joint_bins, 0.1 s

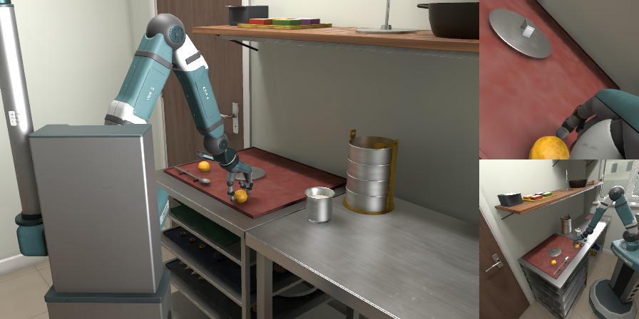R joints 44 23 137 -18 0, 384 -292 37, 0 0 -100, 72 -70 0, 36, tips 15 12 124, 15 82 125, 6 43 74. Torso joints 686. Base. Camera -1042 -351 636, 95 4 -32, 4 -100 -2

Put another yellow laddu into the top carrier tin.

128 128 128 128 128 78 128 130 128 128 126 128 128 128 128 128 128 128 128
